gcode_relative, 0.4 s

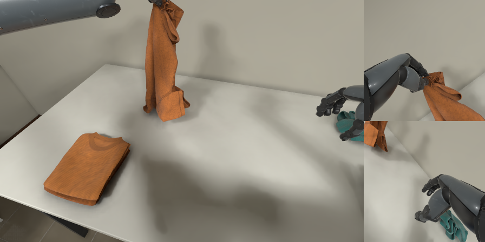R 469 -340 1003, 8 2 -100, 98 20 8, 59, tips 16 9 124, 27 85 125, 6 85 125, -16 85 121. L 686 117 1208, 52 -21 -83, -78 28 -56, 0, tips 17 -44 121, 24 -58 125, 6 -57 124, -13 -50 121. Base. Head 5 45. Camera 131 7 1315, 70 6 -71, 9 -100 0

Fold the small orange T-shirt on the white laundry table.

T2 G91 G1 X-18.5 Y-35.9 Z61.9 A-1.5 B-2.7 C-3.4 S0.0
